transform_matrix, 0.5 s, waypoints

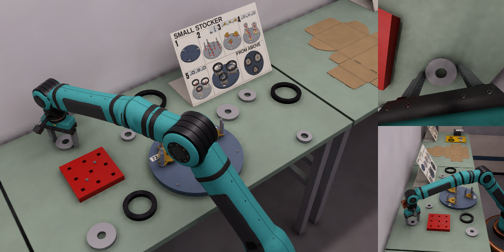R 711 633 815, 0 0 -100, 53 85 0, 81. Camera -428 429 1899, 70 -16 -69, -24 -97 -2
matrix: -0.845 0.535 0.002 0.711 0.535 0.845 -0.002 0.633 -0.003 -0.001 -1.000 0.815; gripper: 0.081

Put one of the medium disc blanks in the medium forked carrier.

matrix: -0.845 0.535 0.002 0.711 0.535 0.845 -0.002 0.633 -0.003 -0.001 -1.000 0.833; gripper: 0.061
